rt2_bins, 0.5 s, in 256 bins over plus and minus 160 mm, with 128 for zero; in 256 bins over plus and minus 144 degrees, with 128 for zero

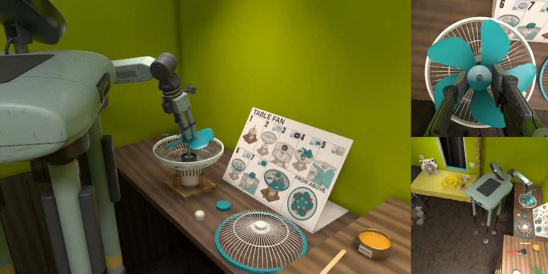R 456 -372 229, 18 -26 -95, -83 -55 -1, 40. Base. Camera -662 -309 664, 92 -11 -38, -12 -99 -2

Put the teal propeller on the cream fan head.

0 127 126 122 128 128 128 190 128 128 128
